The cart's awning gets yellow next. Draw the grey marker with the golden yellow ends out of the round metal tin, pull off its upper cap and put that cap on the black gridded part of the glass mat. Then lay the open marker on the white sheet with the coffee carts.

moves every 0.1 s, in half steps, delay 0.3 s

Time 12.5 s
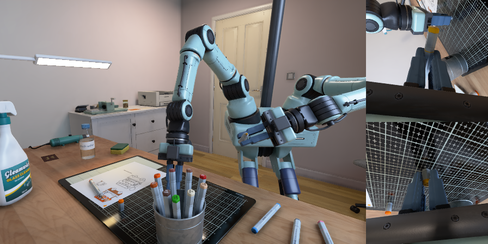C511 R492578384492593465598500479012e515463446 L539541386406535500532584455012e662504411

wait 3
R500500500500500500518 L493504500504498500500
R500498500 L486508499510496501500
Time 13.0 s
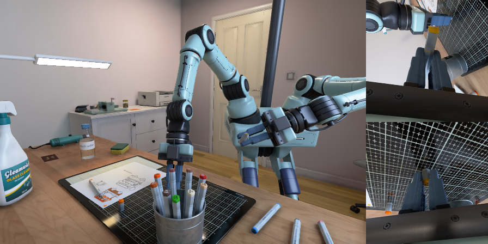C511 R492578384492593464598500479012e515463446 L539541385406535500532584455012e662504411

R501486502502500499500 L475516501517494501500
R502466503 L468522501523492503500
R510436501504498495500 L460530499528490504500
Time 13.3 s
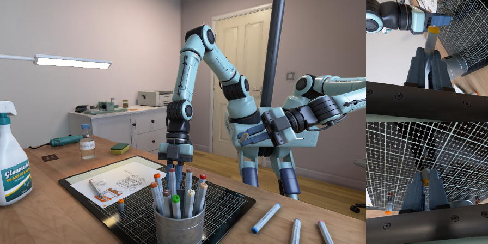C511 R492578384492593465598500479012e515463446 L538541385407535500532584456012e662504411

R523412496509494492500 L453534500534488506500
R545398485517486485500 L450536497535488505500
